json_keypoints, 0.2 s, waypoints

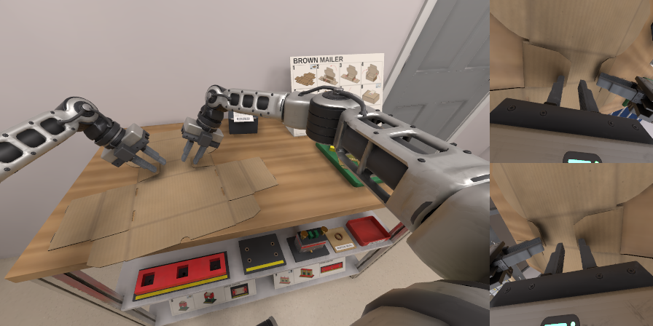R 588 -37 886, 2 54 -84, -2 -84 -54, 28. L 590 61 891, -1 -53 -85, -3 -85 53, 28. Base. Head -22 40. Camera 119 -32 1233, 71 -29 -64, -38 -93 0
{"right": {"points": [585.9, -101.9, 986.6, 588.3, -16.6, 898.9, 587.2, -56.9, 872.8]}, "left": {"points": [590.9, 123.7, 992.8, 588.9, 40.3, 903.2, 590.3, 81.0, 878.1]}, "base": [0.0, 0.0, 0.000], "head": [-0.389, 0.699]}

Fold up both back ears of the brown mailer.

{"right": {"points": [586.2, -106.3, 1023.0, 588.1, -33.0, 924.9, 586.8, -76.4, 904.3]}, "left": {"points": [591.0, 128.9, 1027.3, 589.2, 56.9, 928.3, 590.7, 100.4, 908.3]}, "base": [0.2, 0.0, 0.000], "head": [-0.388, 0.699]}
